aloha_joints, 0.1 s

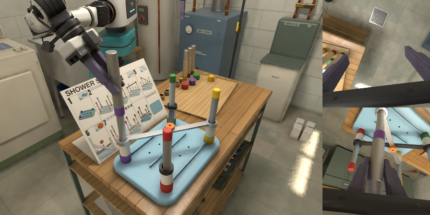R joints 85 112 -67 69 107 -81 -38, 297 -753 333, 58 -3 -82, 5 100 0, 31. L joints -30 129 42 104 123 -86 36, 420 308 340, 0 0 -100, 0 100 0, 128. Torso joints 393. Base. Camera 504 -1269 618, -12 82 -55, 99 15 0
[-0.531, 2.259, 0.725, 1.806, 2.151, -1.503, 0.634, 1.00, 1.492, 1.950, -1.169, 1.205, 1.867, -1.407, -0.669, 0.24, 0.393, 0.000, 0.000, 0.000]

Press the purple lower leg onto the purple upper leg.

[-0.532, 2.260, 0.725, 1.806, 2.151, -1.503, 0.634, 1.00, 1.520, 1.981, -1.304, 1.244, 1.911, -1.306, -0.695, 0.00, 0.393, 0.000, 0.000, 0.000]
